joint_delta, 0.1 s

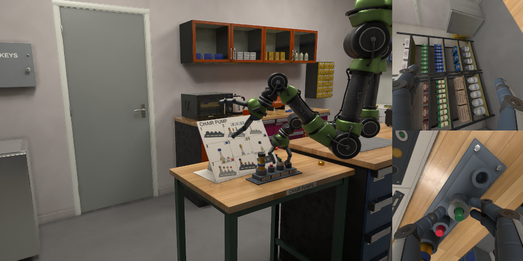R joints -28 -5 107 -9 -62 -166, 456 -37 77, 0 0 -100, -96 -27 0, 42, tips 0 -30 145, 12 29 146, -12 29 147. L joints 23 2 138 1 -110 0, 527 412 367, 87 36 -34, -31 -14 -94, 126, tips 0 75 145, 12 -74 147, -12 -74 147. Torso joints 814. Base. Camera -13 1423 537, 56 -81 -19, -82 -57 -2

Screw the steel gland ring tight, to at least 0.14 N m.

R495502499476492538486t500510500i500490500m500494500 B500500500
